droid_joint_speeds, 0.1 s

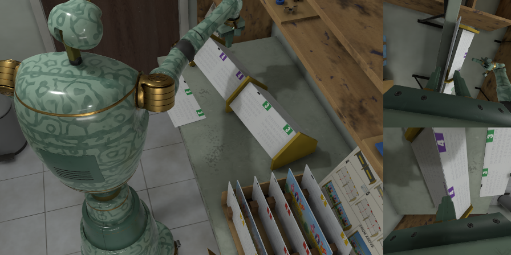R joints 75 0 48 53 86 135 56, 593 -413 210, 8 4 -100, -60 80 -2, 0. L joints 34 9 -78 60 -141 -31 -78, 453 -120 4, 50 -87 0, 1 0 100, 32. Torso joints 422. Base. Camera -908 -519 1357, 66 12 -74, 16 -99 -2

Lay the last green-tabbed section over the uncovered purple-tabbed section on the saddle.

[0.00, 0.00, 0.00, 0.00, 0.00, 0.00, 0.00, 1.00, 0.11, -0.25, -0.05, -0.35, 0.01, -0.08, 0.11, 0.71, 0.000, 0.000, 0.000, 0.00]
